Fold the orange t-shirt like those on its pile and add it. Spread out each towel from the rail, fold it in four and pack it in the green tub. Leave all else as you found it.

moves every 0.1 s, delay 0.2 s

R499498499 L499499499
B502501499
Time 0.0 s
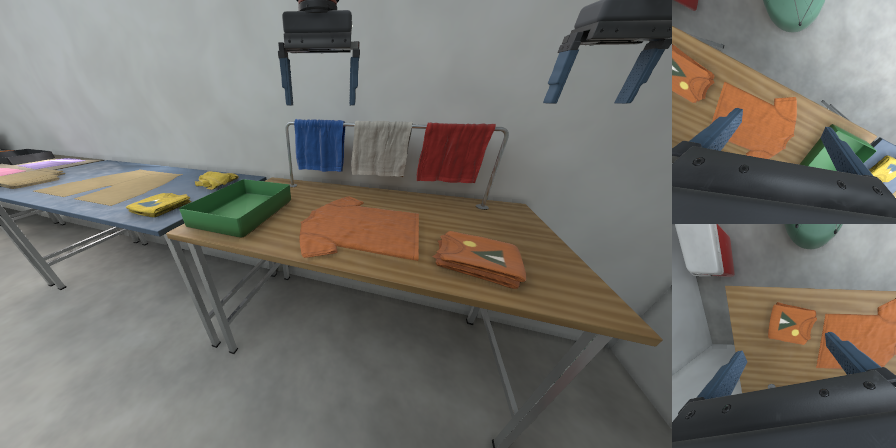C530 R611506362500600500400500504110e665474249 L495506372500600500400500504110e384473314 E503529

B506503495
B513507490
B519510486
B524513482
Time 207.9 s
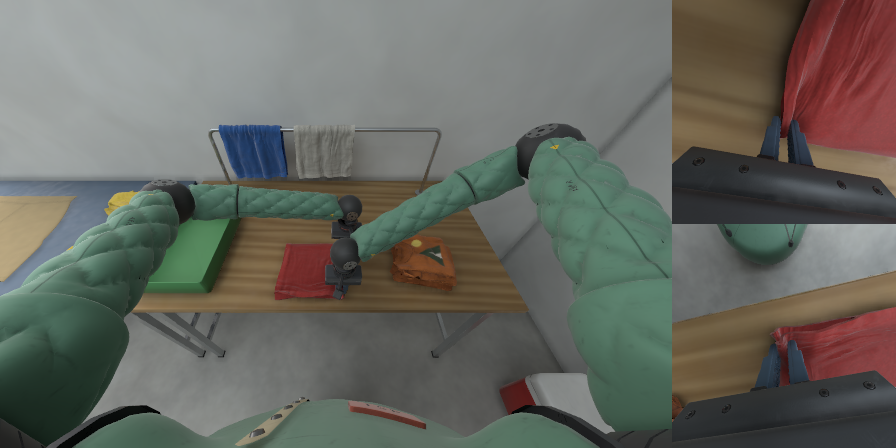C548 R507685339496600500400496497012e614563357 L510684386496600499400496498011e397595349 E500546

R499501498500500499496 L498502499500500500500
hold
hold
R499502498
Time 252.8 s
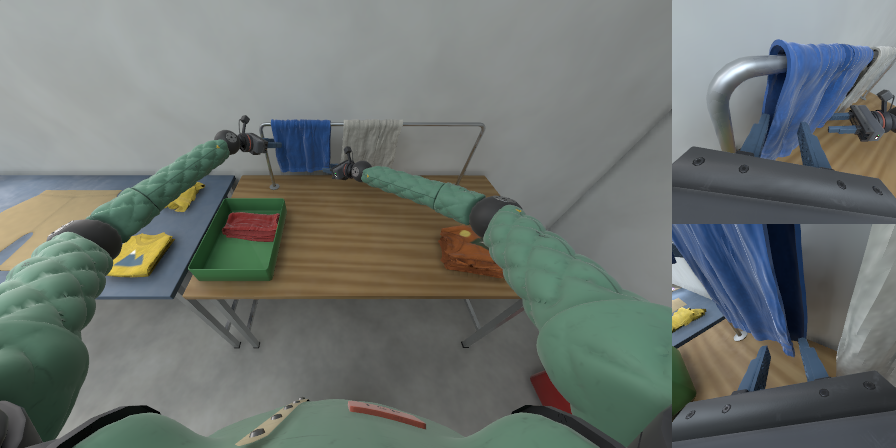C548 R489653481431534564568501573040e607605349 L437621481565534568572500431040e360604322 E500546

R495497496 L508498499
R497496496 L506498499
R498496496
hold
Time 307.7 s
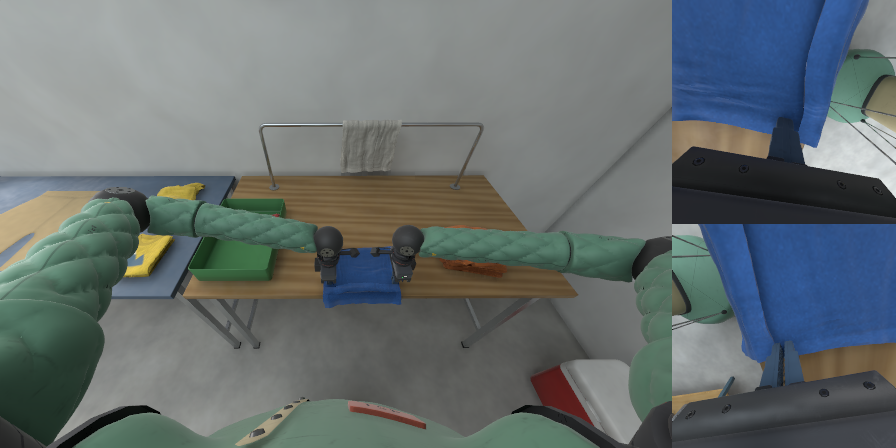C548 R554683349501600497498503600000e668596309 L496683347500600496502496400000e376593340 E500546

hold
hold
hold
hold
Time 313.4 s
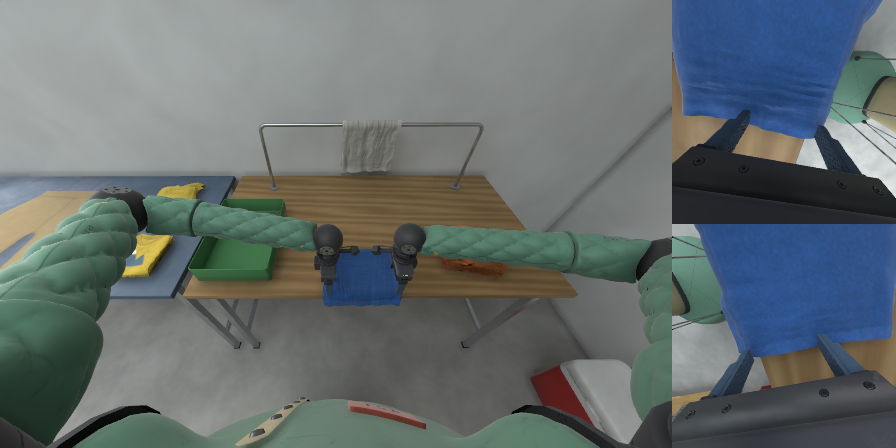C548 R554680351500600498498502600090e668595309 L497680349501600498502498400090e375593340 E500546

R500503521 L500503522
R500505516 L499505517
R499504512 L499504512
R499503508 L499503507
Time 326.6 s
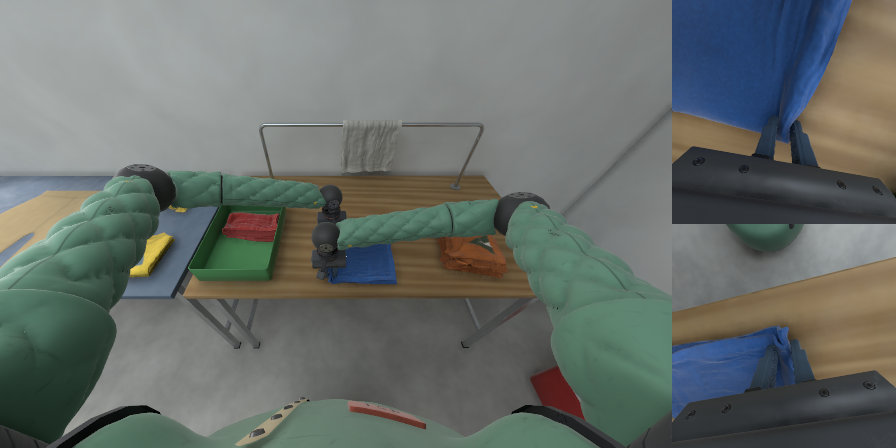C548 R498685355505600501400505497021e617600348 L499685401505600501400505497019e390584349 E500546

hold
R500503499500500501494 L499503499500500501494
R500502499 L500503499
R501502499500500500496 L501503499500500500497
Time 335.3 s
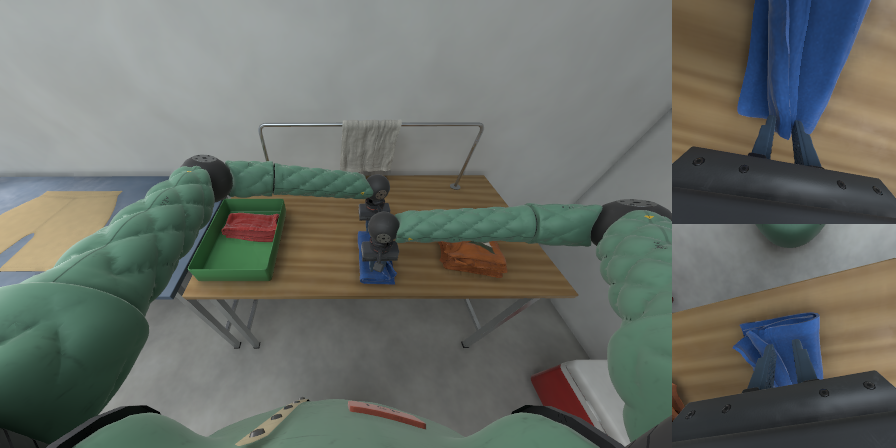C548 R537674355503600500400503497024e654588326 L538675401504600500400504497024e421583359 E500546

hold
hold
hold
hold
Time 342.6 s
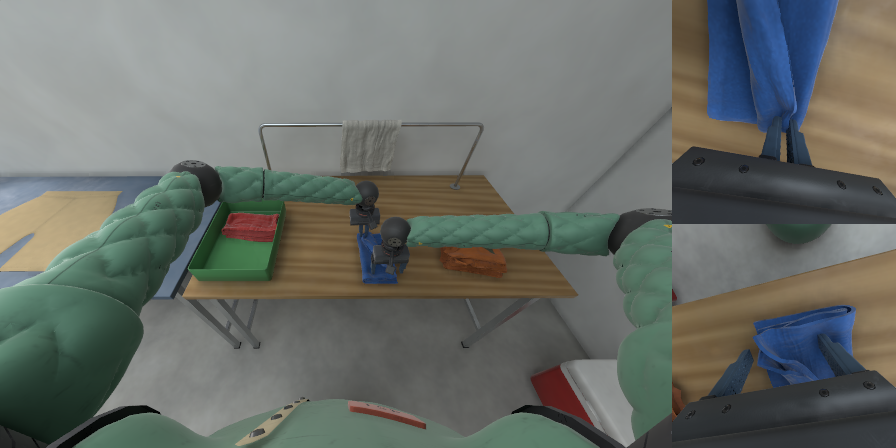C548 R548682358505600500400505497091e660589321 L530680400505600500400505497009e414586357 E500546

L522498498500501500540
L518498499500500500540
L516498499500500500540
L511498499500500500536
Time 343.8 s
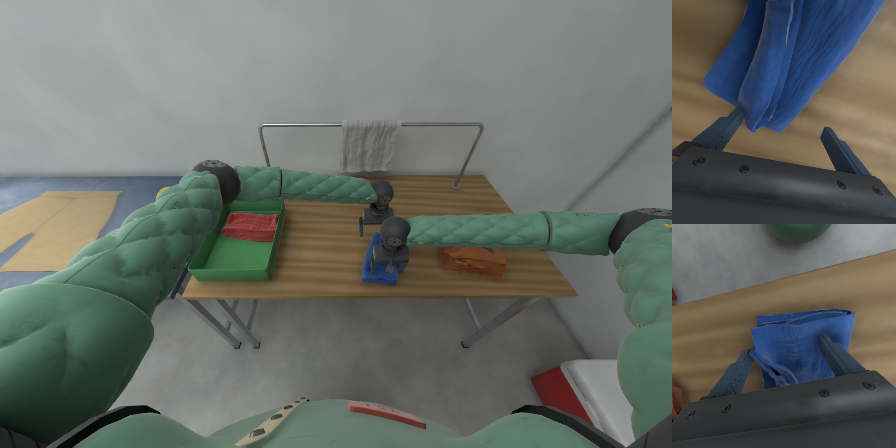C548 R548681357505600500400505497091e660589320 L542679400505600500400505498108e425587359 E500546

R495484497501503501500 L500484497500503500500
R491486494501506502500 L499486495500507500500
R484487490500508502500 L499487492501510500500
R478488486500509502500 L499488489501511500500
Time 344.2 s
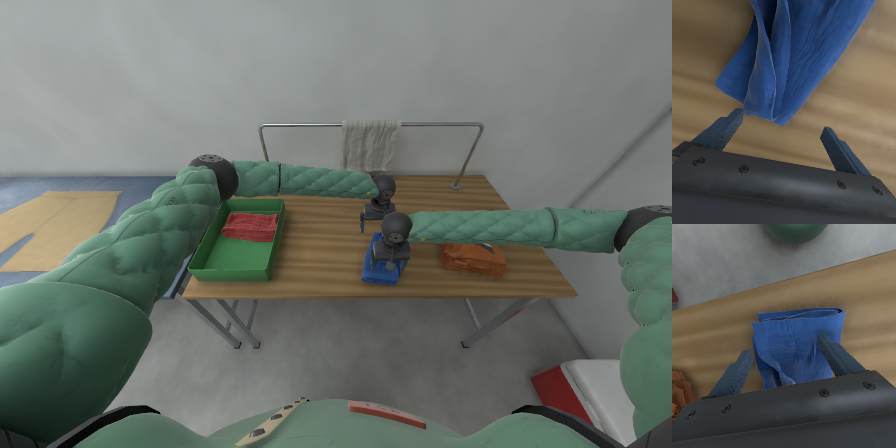C548 R547675357504600501400504500091e660587320 L543673400504600500400504501108e425584359 E500546

R476492485500509502500 L498492489500511500500
R477495486500509501500 L498495490500510500500
R476497486500509501500 L498497491500509500500
R478499487500509500500 L499499493500507500500
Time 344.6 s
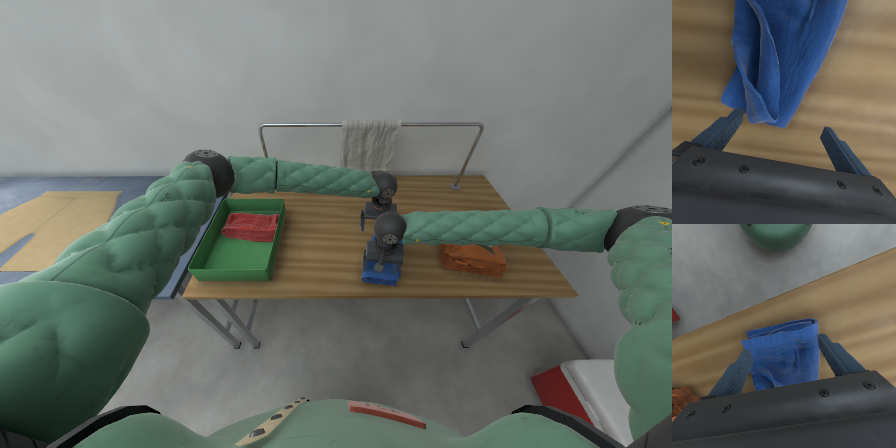C548 R538671351501600500401501514091e658589323 L542669396504600500402504518108e423581360 E500546

R480500488500508500500 L499500494500506500500
R482500490500507500500 L498499495500506500500
R486500492500506500500 L498499496500504500500
R491500495500504500500 L499499497500503500500
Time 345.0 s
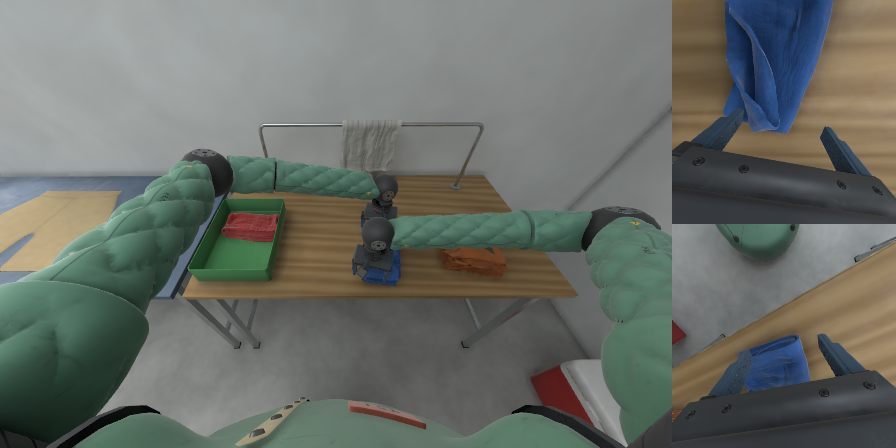C548 R529671346500600500404500527091e652593327 L542669393504600500404504528108e423580360 E500546

R495499497
hold
hold
hold
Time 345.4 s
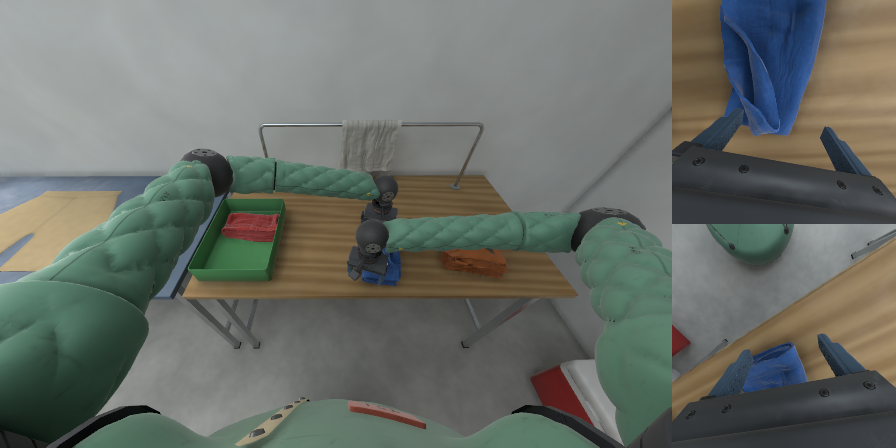C548 R526672344500600500405501532091e649596329 L542669392504600499405504532108e423580360 E500546

L498500498499499500493
L497501497
L497501495
L497502494500500499493
L497503495
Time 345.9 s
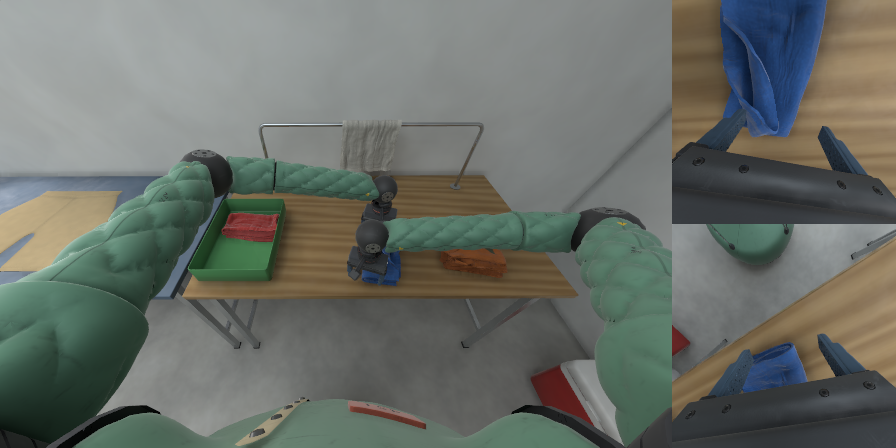C548 R526672344500600500405500531091e648596329 L542670392504600498405504531101e422580359 E500546

L497503495500500500493
L498504496
L499505498500500500493
L499508499
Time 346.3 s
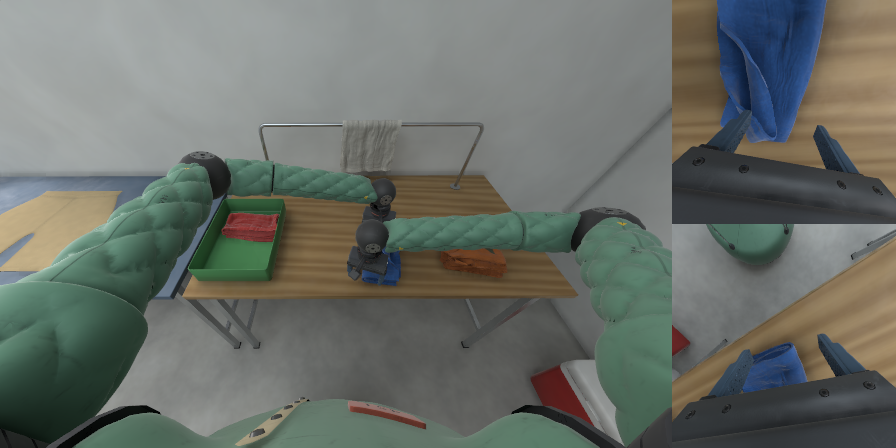C548 R526672344500600500405500531091e649596329 L541672390505600498405505531087e421581359 E500546

L499510498500500500493
L500511498
L500511499500500500493
L500510499
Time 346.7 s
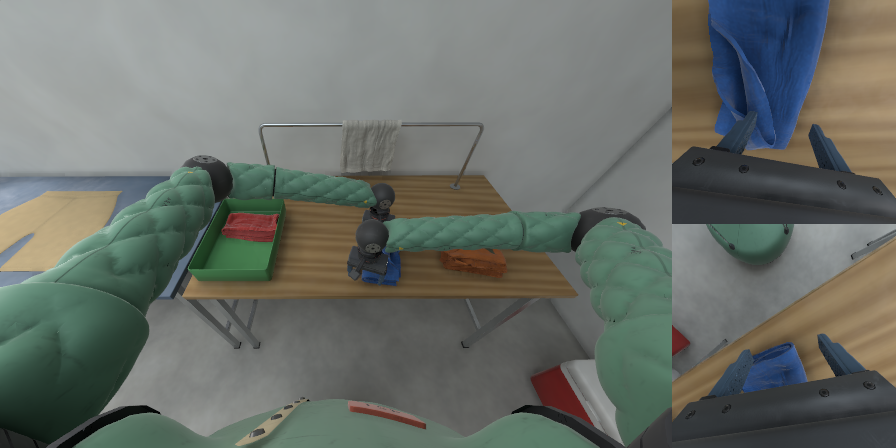C548 R526672344500600500405500531091e649595329 L541676390505600498405505531073e421584359 E500546

L499507499501500500493
L499504499
L499501499500500500493
hold
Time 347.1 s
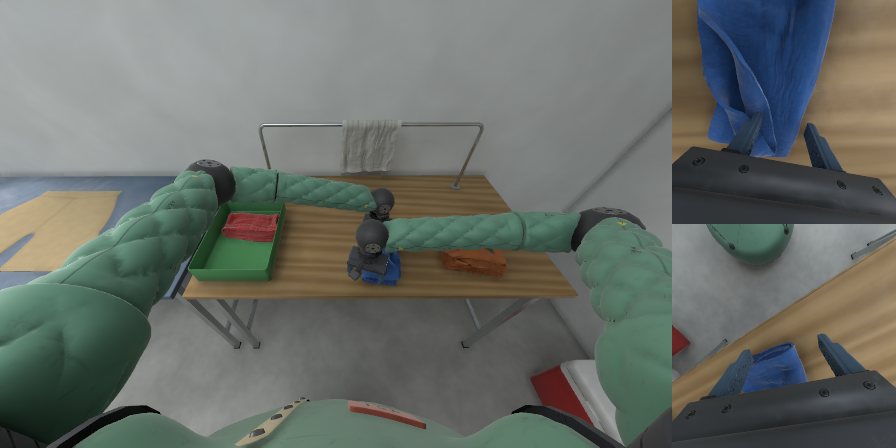C548 R526672344500600500405500531091e648596329 L541680390504600498405505531059e423586358 E500546

L499499499500500500493
hold
L499499499500500500493
L499500499
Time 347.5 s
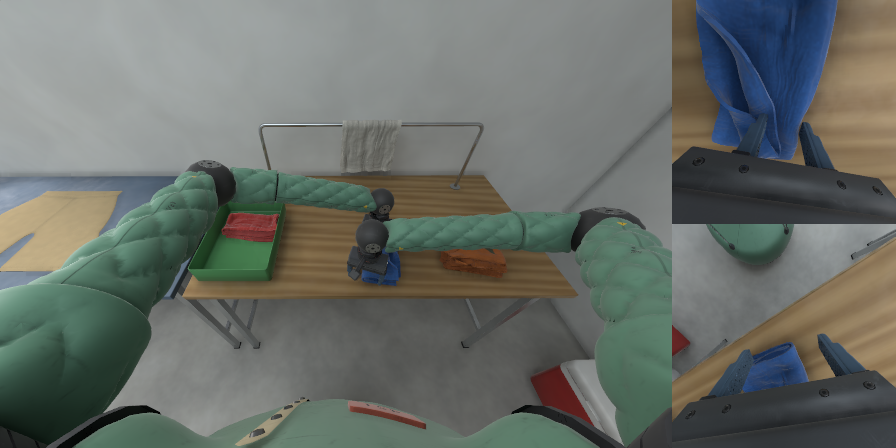C548 R526672344500600500405500531091e648596329 L541681390505600498405505531045e423587358 E500546

L499500499500500500493
hold
L499500499501500500493
hold
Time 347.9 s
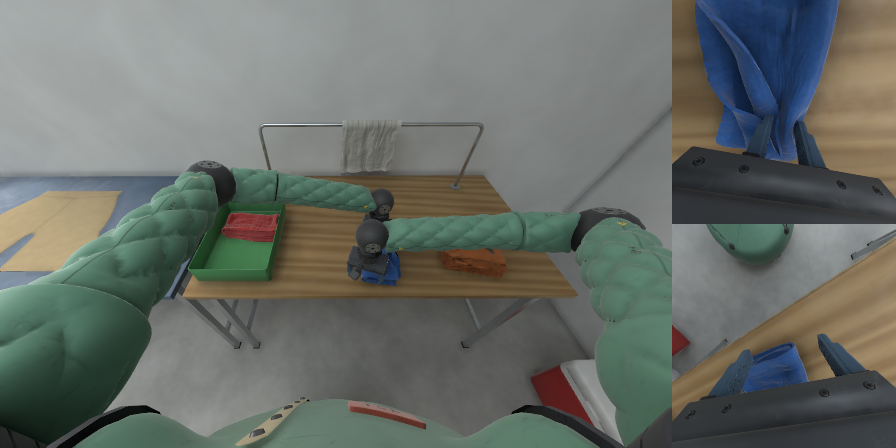C548 R526672344500600500405500531091e648596329 L541681390505600498405505531032e423587358 E500546

L499500499500500500493
hold
R499499499 L499500500500500500493
hold
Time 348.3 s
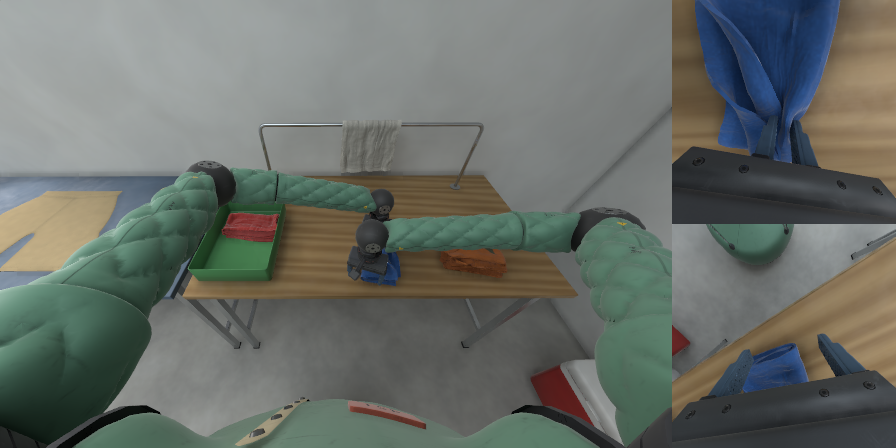C548 R526672344500600500405500531091e648596329 L541681390505600498405505531019e423587358 E500546

L498500499500500500494
hold
hold
hold
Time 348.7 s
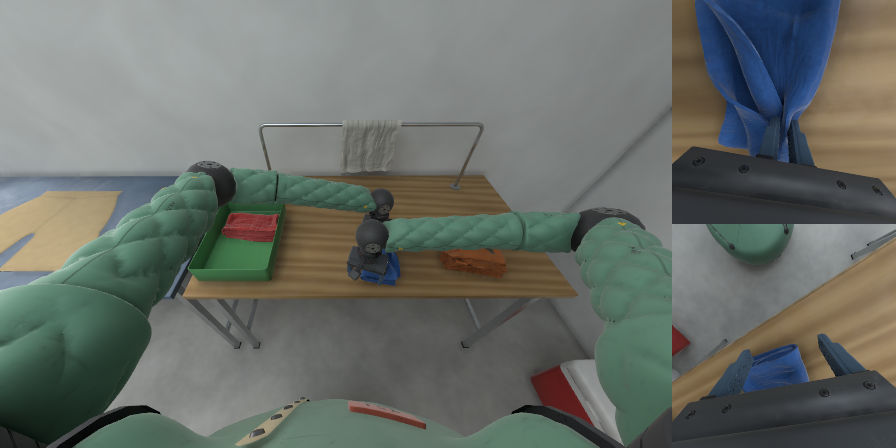C548 R526672344500600500405500531091e648596329 L541681390505600498405505531013e423587358 E500546

L499499499501500501527
L499497499
L499496499500500500500
L499496499
L499495499
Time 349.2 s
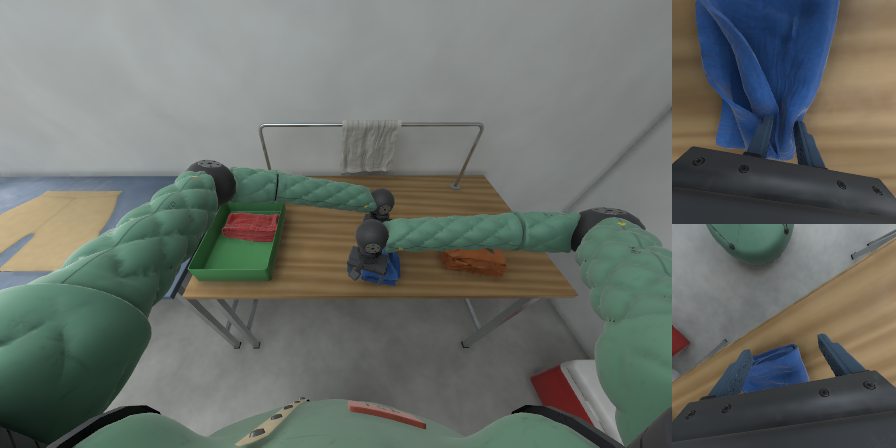C548 R526672344500600500405500531091e648596329 L541681390504600499405505531040e423587358 E500546

L499493499
L499490499
L499486499
L499484499
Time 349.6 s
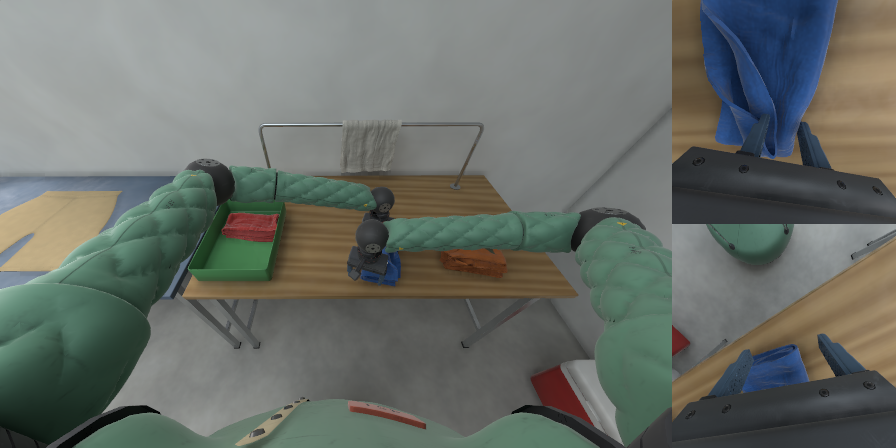C548 R526672344500600500405500531091e649596329 L541679390505600498405505531040e422586358 E500546

L498483498
L498485498
L499489498
L500494498
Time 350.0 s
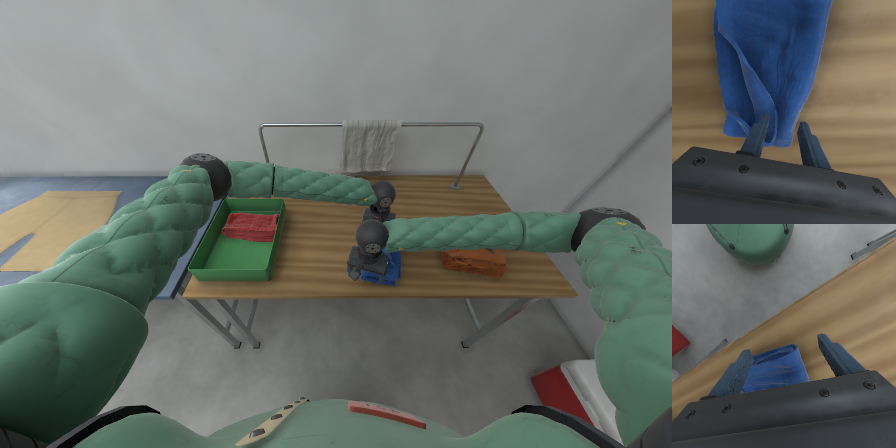C548 R526672344500600500405500531091e648596329 L541673389505600498405505531040e421583359 E500546

hold
hold
hold
hold
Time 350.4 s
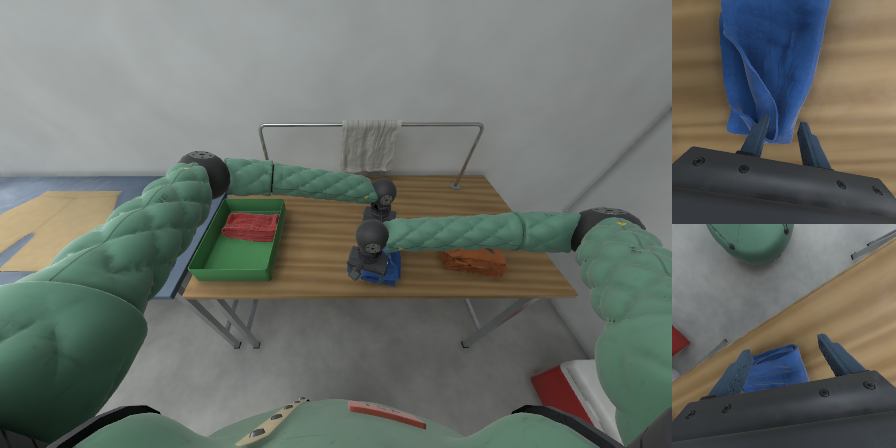C548 R526672344500600500405500531091e649596329 L541671389505600498405505531040e421581359 E500546

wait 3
L498499500500501500466
L497501501
L496502501
L497502500501500500500
L497501499
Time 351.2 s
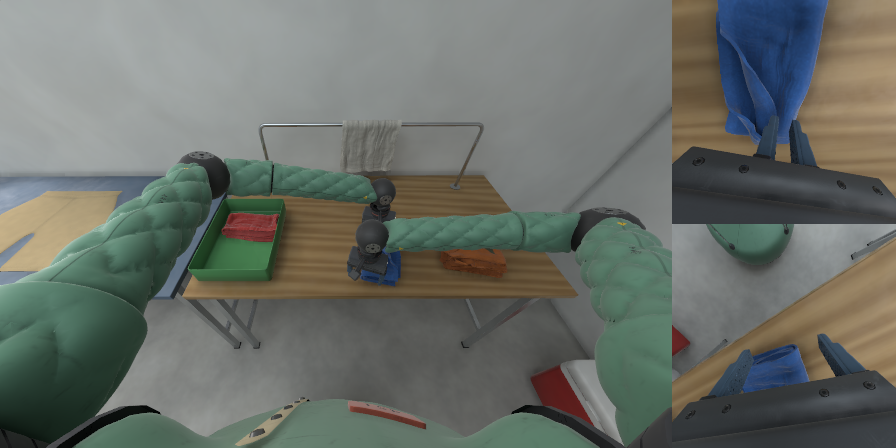C548 R526672344500600500405500531091e648596329 L541672390505600498405505532006e420581359 E500546

L498501499
hold
hold
hold
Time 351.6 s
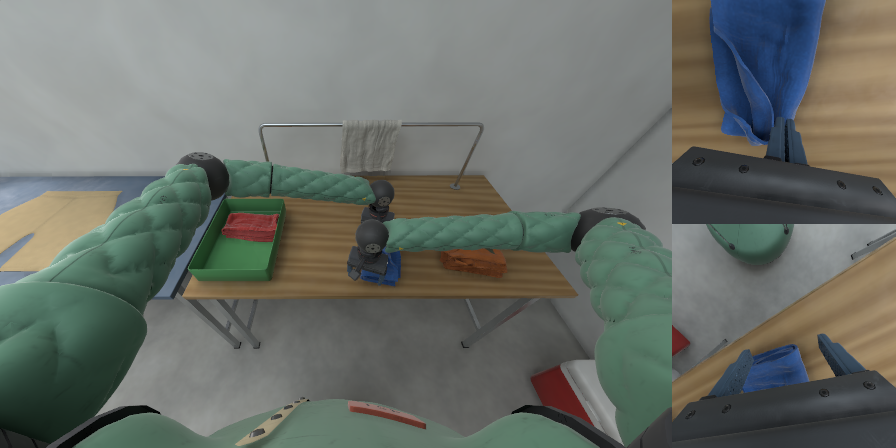C548 R526672344500600500405500531091e649596329 L540673390504600499405505532002e420582359 E500546

L499500499
L499503499
L499506498
L499508498
L499509499
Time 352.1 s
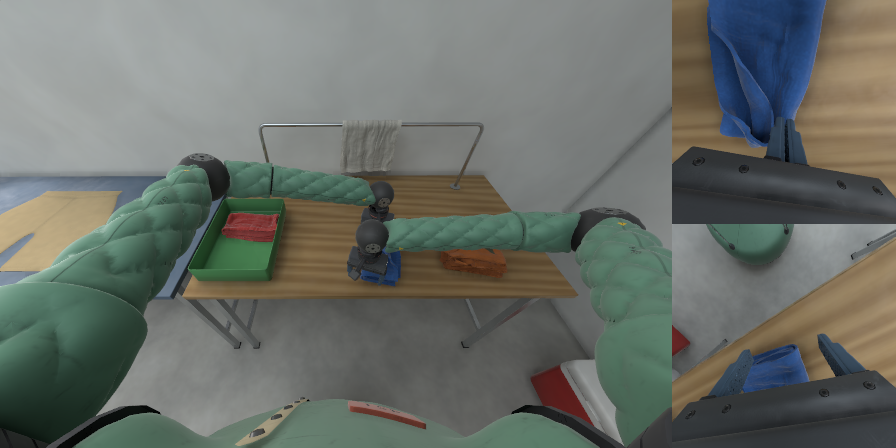C548 R526672344500600500405500531091e649596329 L540674390504600499405505532002e420583359 E500546

L500508500
L500507499
L500506499
L500505499
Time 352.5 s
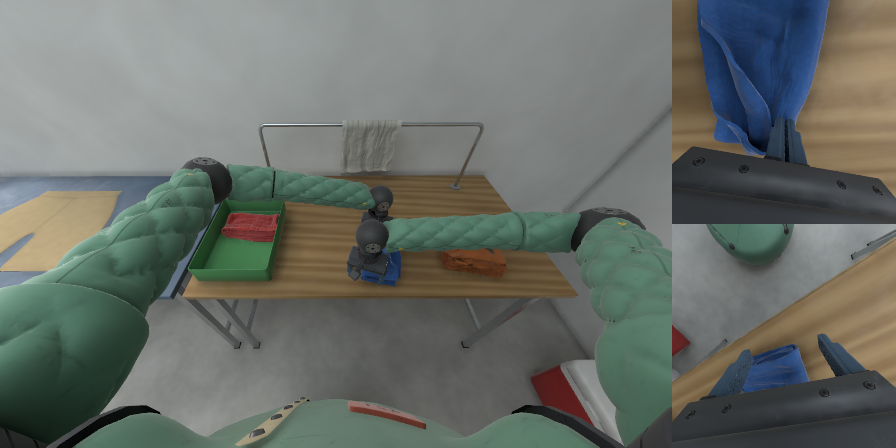C548 R526672344500600500405500531091e649596329 L540678390504600499405505532002e421585358 E500546

L500503499
hold
hold
hold
